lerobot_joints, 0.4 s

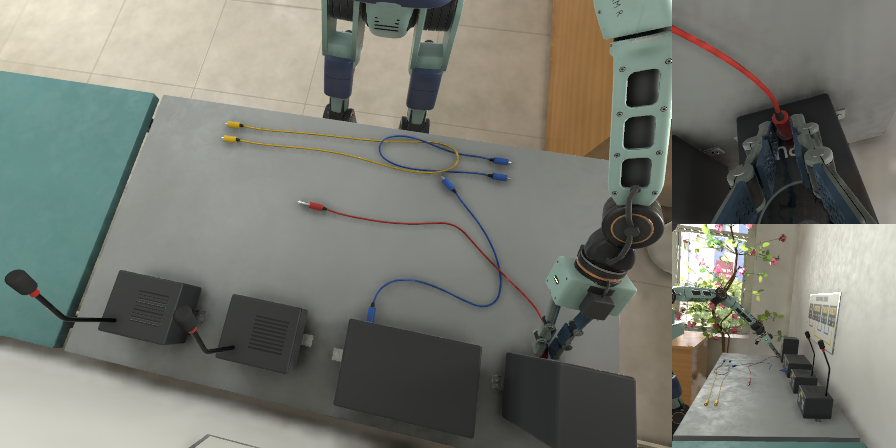R joints -50 81 -25 52 -16 21 66, 714 416 55, 65 1 -76, -1 100 1, 17. Torso joints 415. Base. Camera 750 66 761, -26 -11 -96, -21 98 -6
{"j1.pos": -50.3, "j2.pos": 81.1, "j3.pos": -25.1, "j4.pos": 51.6, "j5.pos": -16.4, "j6.pos": 21.4, "j7.pos": 66.2, "grip.pos": 12, "t1.pos": 415.4, "forward.pos": 0.0, "left.pos": 0.0, "turn_left.pos": 0.0}

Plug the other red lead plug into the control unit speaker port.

{"j1.pos": -50.9, "j2.pos": 80.4, "j3.pos": -25.4, "j4.pos": 52.8, "j5.pos": -16.4, "j6.pos": 21.2, "j7.pos": 66.5, "grip.pos": 18, "t1.pos": 415.4, "forward.pos": -0.1, "left.pos": -0.1, "turn_left.pos": 0.0}
